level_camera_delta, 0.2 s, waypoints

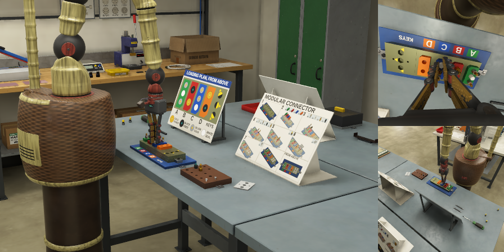R -143 652 2213, 0 100 0, -71 0 70, 9. Base. Camera 725, 0 26 97, 100 0 0

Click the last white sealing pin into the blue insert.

R499501501500500500515
